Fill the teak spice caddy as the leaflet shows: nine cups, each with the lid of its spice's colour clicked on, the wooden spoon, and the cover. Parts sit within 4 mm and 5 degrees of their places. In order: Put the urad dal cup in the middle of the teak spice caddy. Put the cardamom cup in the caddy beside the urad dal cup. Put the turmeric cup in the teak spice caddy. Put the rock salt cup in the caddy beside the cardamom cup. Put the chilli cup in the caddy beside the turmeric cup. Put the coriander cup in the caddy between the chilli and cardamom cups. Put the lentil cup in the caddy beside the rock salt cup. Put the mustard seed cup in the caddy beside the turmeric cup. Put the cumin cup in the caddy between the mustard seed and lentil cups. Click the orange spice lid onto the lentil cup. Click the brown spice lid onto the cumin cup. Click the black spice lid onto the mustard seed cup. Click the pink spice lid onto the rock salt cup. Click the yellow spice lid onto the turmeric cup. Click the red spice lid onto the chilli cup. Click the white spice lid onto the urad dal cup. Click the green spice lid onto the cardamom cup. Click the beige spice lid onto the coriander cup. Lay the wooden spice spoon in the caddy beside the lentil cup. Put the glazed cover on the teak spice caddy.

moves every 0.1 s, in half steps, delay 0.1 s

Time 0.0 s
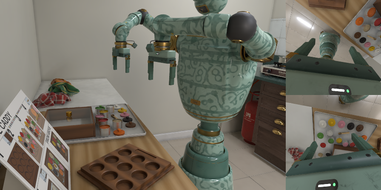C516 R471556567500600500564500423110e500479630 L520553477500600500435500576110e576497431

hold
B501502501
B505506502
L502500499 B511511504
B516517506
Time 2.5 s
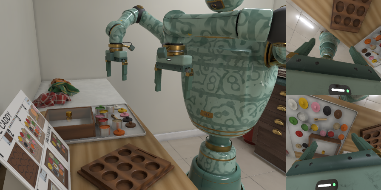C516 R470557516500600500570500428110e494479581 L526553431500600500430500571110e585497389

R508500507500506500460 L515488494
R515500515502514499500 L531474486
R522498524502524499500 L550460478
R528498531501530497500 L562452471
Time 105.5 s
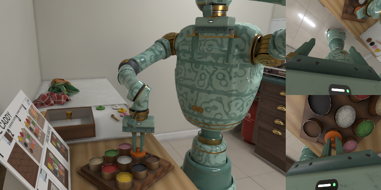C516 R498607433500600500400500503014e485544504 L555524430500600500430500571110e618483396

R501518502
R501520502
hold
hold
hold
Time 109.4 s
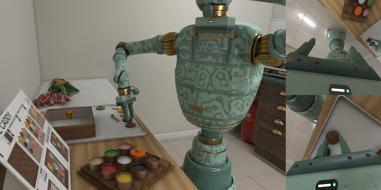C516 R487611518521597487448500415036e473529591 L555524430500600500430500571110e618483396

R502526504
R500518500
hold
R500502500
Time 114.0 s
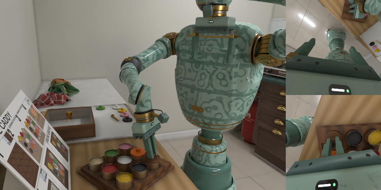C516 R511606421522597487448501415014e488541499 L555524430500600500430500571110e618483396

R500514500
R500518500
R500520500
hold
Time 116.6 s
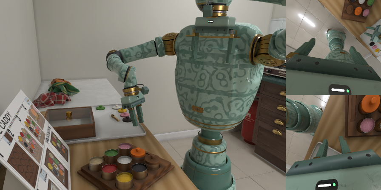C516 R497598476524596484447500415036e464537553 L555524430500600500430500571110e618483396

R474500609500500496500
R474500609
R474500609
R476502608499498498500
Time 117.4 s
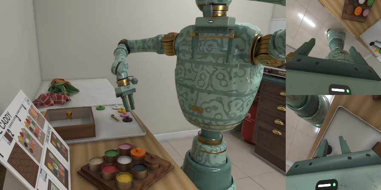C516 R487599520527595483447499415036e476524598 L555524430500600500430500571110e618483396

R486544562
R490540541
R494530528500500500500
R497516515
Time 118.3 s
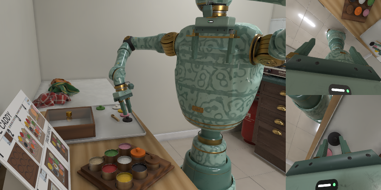C516 R483610536528595482447500415036e482520605 L555524430500600500430500571110e618483396

R497528499
R497532499
R500526500500498500500
R501516502
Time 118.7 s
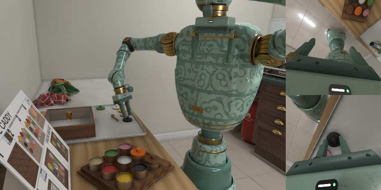C516 R482614536529594482447500415036e481522604 L555524430500600500430500571110e618483396

R500508500500500500500
R500504500
hold
R500502500500500500464
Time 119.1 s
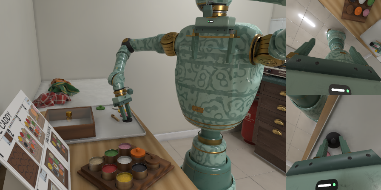C516 R482616536529594482447500415036e480523603 L555524430500600500430500571110e618483396

hold
hold
hold
R501498502
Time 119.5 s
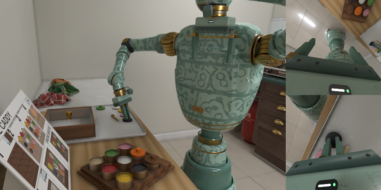C516 R482616535529594482447500415014e480523603 L555524430500600500430500571110e618483396

R501482502
R502460499500502500500
R502434495500508500500
R501418488500516500500
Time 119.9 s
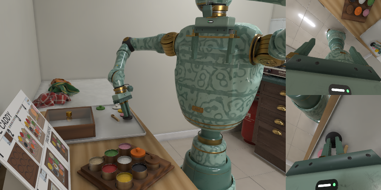C516 R482611535528594482446500416014e481522604 L555524430500600500430500571110e618483396

R504418461500520500500
R509428432500524500500
R513454405500524500500
R515478392500524500500
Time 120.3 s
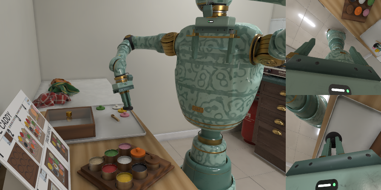C516 R483595526525594478434500425014e482519605 L555524430500600500430500571110e618483396

R516492385497526499500e446538420
R515496388498526501500e450538411
R515498388498524501500e455538404
R517500387498524501500
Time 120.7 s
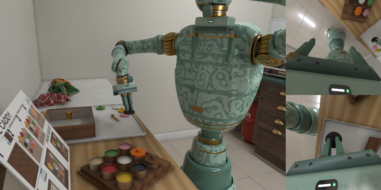C516 R487594500521594474421501439014e469529584 L555524430500600500430500571110e618483396

R514498386498526501500
R515498388498526501500
R515498388498526501500
R515500388498524501500
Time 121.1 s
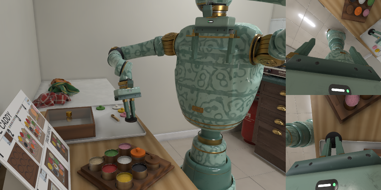C516 R490594479517594471412501452014e465534568 L555524430500600500430500571110e618483396

R517500387498524501500
R515500388498526501500
R515498388498526501500
R515498388498524501500
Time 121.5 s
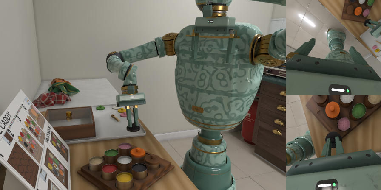C516 R493594453511594469404501471014e466540539 L555524430500600500430500571110e618483396

R515498388497524504500
R513500389497524504500
R514506390498526501500
R513512393498526501500
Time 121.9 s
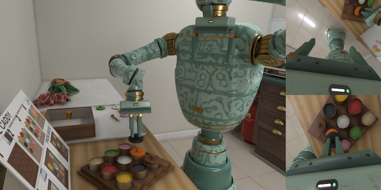C516 R497594430505594467401501488014e474541517 L555524430500600500430500571110e618483396

R511520406498522501500
R510526425496518502500
R507528449496512502500
R502524470499508503500
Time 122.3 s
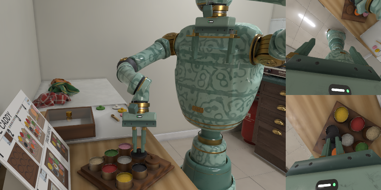C516 R499599414501594467400501501014e483542504 L555524430500600500430500571110e618483396

R499516485
hold
hold
hold
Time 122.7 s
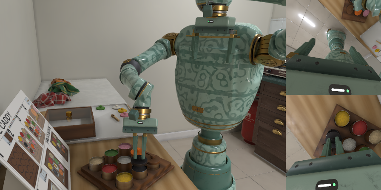C516 R499601411499594467400500503014e488543500 L555524430500600500430500571110e618483396

hold
R502504492
R503510485
R504518486
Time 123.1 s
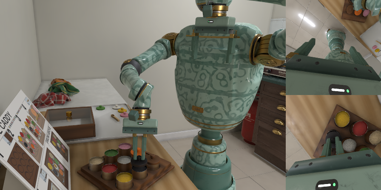C516 R499602410499594467400500503014e488543500 L555524430500600500430500571110e618483396

R502522495
R500520500
R501516502
R501512502
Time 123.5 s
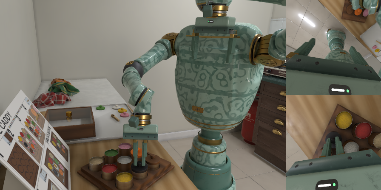C516 R499606409499594467400500503014e491545498 L555524430500600500430500571110e618483396

R501512502
R501516502500500500500
R501518502
R501518502
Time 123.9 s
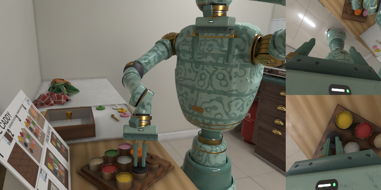C516 R499607409499594465400500503014e491546498 L555524430500600500430500571110e618483396

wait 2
R501508502
R501502502502500499514
R501500502
hold
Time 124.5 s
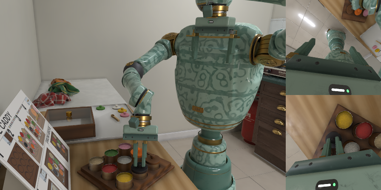C516 R499607409499594466400500503022e491546499 L555524430500600500430500571110e618483396

hold
R500496500
R500480500
R498460505
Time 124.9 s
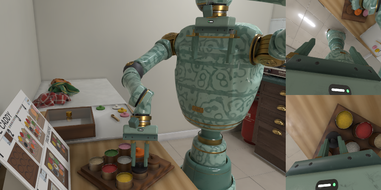C516 R499607409499594466400501503028e491546498 L555524430500600500430500571110e618483396

R496456534500496500500
R489464565503492501500
R484480593503490501500
R482492607502490499508
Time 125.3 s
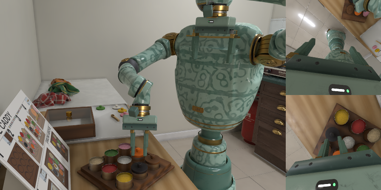C516 R498599415500594466400500501028e484542504 L555524430500600500430500571110e618483396

R482500614504488498500
R483500616504488500500
R483500616504488500500
R483502616504488500500e468500606
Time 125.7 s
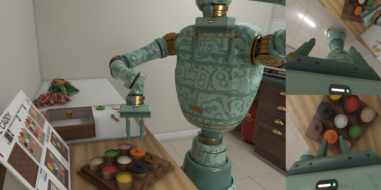C516 R494598437502594467400500493036e471542524 L555524430500600500430500571110e618483396

R483502616504488498500
R483502616504488498500
R482502614504488500500
R482502614504488500500
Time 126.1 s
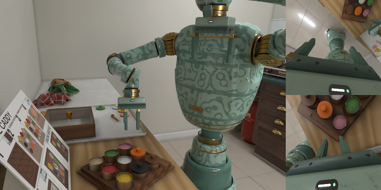C516 R491598461505595469401500485036e466541546 L555524430500600500430500571110e618483396

R483502616504488500500
R483500616504488500500
R483500616504488500500
R483502616504488500500
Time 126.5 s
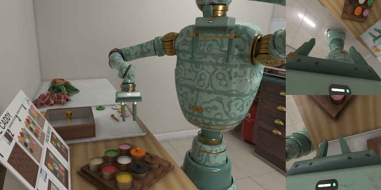C516 R487598485506596471403500477036e466536569 L555524430500600500430500571110e618483396

R483502616504488500500
R483500616504488500500
R482500614503488501500
R482502614503488501500
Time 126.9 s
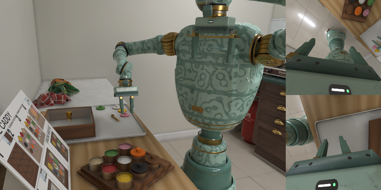C516 R483598508508596474405500468036e473527592 L555524430500600500430500571110e618483396

R482502614504488500500
R482504614504488500500
R482514611504488498500
R484526606502488499500e552460542
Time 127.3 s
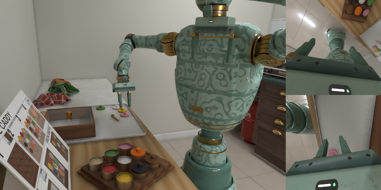C516 R479599535510597477409500459036e489513612 L555524430500600500430500571110e618483396

R486538589503490501500e537480528
R489544569503492501500e518492513
R495540546503494501500
R495530530
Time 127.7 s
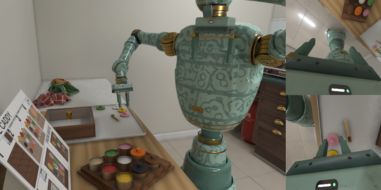C516 R476606550511597478411500454036e494510615 L555524430500600500430500571110e618483396

R499518514
hold
hold
R500498500
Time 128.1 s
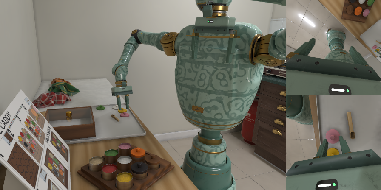C516 R475610554511597479412500453036e494510615 L555524430500600500430500571110e618483396

R502500499
R505514497499500498500
R511526494
R507530496
R504526498
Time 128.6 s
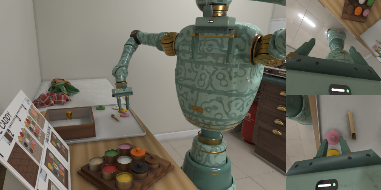C516 R476613554512597479412500453036e492511614 L555524430500600500430500571110e618483396

R502516499498498501500
R501508502
R501502502500500500500
hold
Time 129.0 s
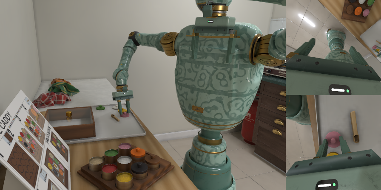C516 R477616554512597478412500452036e490513613 L555524430500600500430500571110e618483396

hold
R500500500500500500464
hold
hold
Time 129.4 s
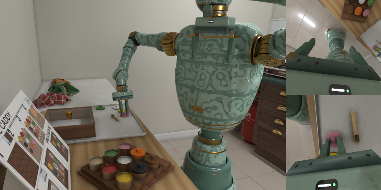C516 R477617554512597478412500452015e490513613 L555524430500600500430500571110e618483396

hold
R500496500
R500480500
R501458497
R502436490500496500500
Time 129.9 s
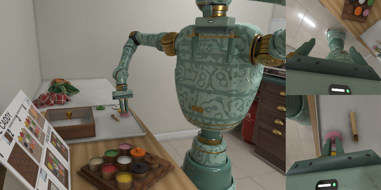C516 R477614554512597478412500452014e491512613 L555524430500600500430500571110e618483396

R502426474500490500500
R506438443500486500500
R507458412500486500500
R509478393499486498500
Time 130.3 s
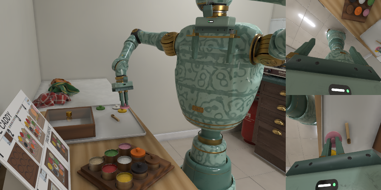C516 R478601545513597479416500446014e493509615 L555524430500600500430500571110e618483396

R508490387500486500500
R509498386500484500500
R509500386498484501500
R510498388498486501500
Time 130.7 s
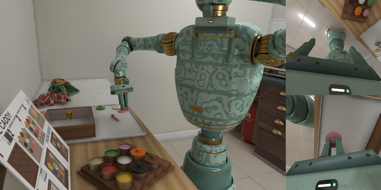C516 R480599519517597481423501436014e476524598 L555524430500600500430500571110e618483396

R509498389498486501500e448544399
R509498389500486500500
R509498389498484501500
R510500391498484501500
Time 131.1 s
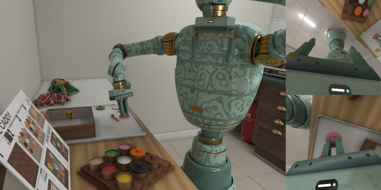C516 R481599496519597483430501428014e467533576 L555524430500600500430500571110e618483396

R509500389498486501500
R509498389498486501500
R511498390498486501500
R510500391499486503500
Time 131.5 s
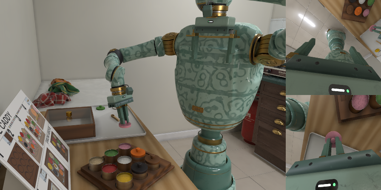C516 R483599476520597485437501422014e464536558 L555524430500600500430500571110e618483396

R508502392499486503500
R507504403498486501500
R507506419498490501500
R504510444498494501500
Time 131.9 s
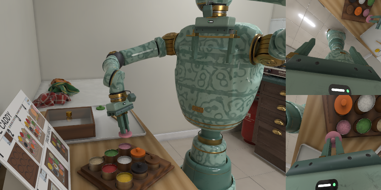C516 R485600454521597487446501416014e467538535 L555524430500600500430500571110e618483396

R503512462498496501500
R500508482
hold
R500500500500500500500
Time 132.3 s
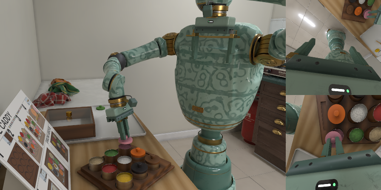C516 R485602447521597487448500415014e470538525 L555524430500600500430500571110e618483396

hold
hold
R499502489
R499508480
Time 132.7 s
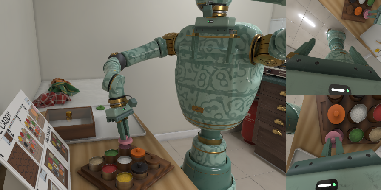C516 R485602447521597487448500415014e470538525 L555524430500600500430500571110e618483396

R500516482
R500524491
R501522497
R501516502
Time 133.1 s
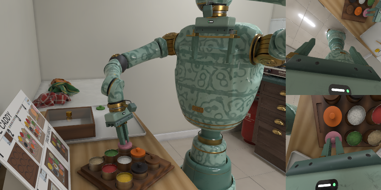C516 R485606444521597488448501415014e472540522 L555524430500600500430500571110e618483396

R501512502
R501514502
R501518502
R501520502
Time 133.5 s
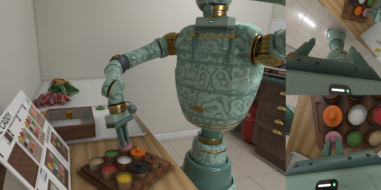C516 R485607444521597487448500415014e472541522 L555524430500600500430500571110e618483396

R501520502
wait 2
R501510502
R498502501500500500514
R498500501
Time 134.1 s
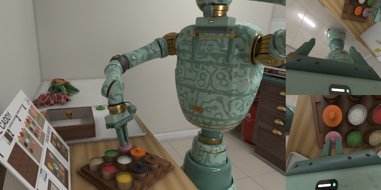C516 R485607444521597487448500415014e472541522 L555524430500600500430500571110e618483396

hold
R501498502501500502500
R501496502
R501480502
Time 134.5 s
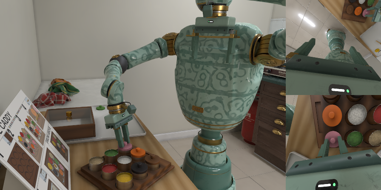C516 R485607444521597487448500415028e472541522 L555524430500600500430500571110e618483396

R498462510
R497464540498504496500
R495480575496506493500
R491492602495508491500
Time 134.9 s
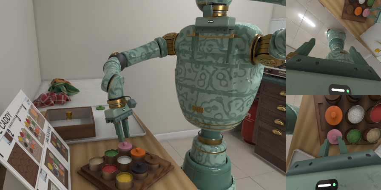C516 R485601449522597486446500416028e468538531 L555524430500600500430500571110e618483396

R492496613495508491500
R491498616495508491500
R492498617494508489508
R492500617494508489500
